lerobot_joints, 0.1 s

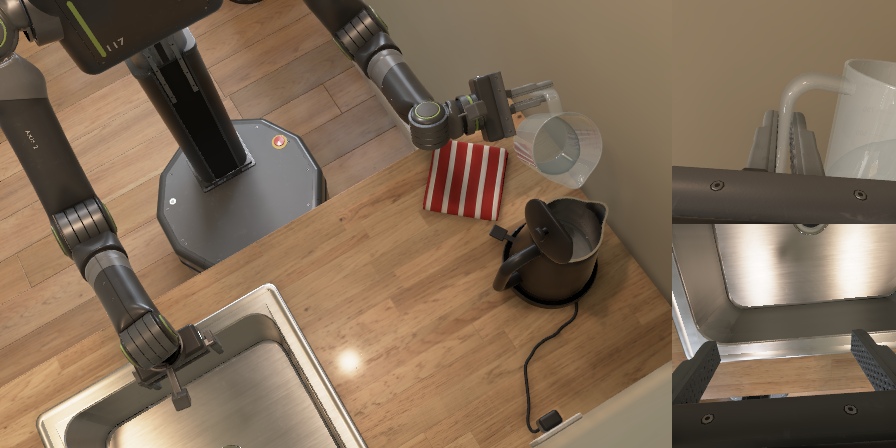R joints 48 11 68 13 -115 8, 641 -233 189, 0 0 -100, 0 -100 0, 110. L joints 23 20 89 114 82 39, 575 530 300, 24 97 0, 85 -21 -49, 10. Torso joints 918. Camera 1033 -22 1508, -34 10 -94, 50 86 -9
{"right_j1.pos": 47.9, "right_j2.pos": 11.1, "right_j3.pos": 68.1, "right_j4.pos": 13.4, "right_j5.pos": -114.7, "right_j6.pos": 8.1, "right_grip.pos": 100, "left_j1.pos": 23.1, "left_j2.pos": 20.2, "left_j3.pos": 89.0, "left_j4.pos": 114.3, "left_j5.pos": 82.1, "left_j6.pos": 39.3, "left_grip.pos": 9, "t1.pos": 917.6}

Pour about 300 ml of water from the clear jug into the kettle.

{"right_j1.pos": 47.9, "right_j2.pos": 11.1, "right_j3.pos": 68.1, "right_j4.pos": 13.4, "right_j5.pos": -114.7, "right_j6.pos": 8.1, "right_grip.pos": 100, "left_j1.pos": 27.1, "left_j2.pos": 19.9, "left_j3.pos": 87.0, "left_j4.pos": 114.3, "left_j5.pos": 82.6, "left_j6.pos": 31.5, "left_grip.pos": 0, "t1.pos": 917.9}
